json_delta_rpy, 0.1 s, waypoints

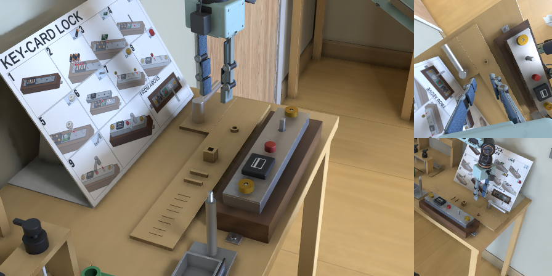R 490 -367 118, 0 3 -100, -89 45 1, 40. Base. Camera 282 591 668, 19 -80 -56, -98 -21 -3

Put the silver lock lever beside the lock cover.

{"arm": {"position": {"x": 41.2, "y": -37.6, "z": -7.7}, "rotation": {"roll": 0.1, "pitch": -0.8, "yaw": 13.8}}, "base": {"forward": 0.0, "left": 0.3, "turn_left": 0.0}}
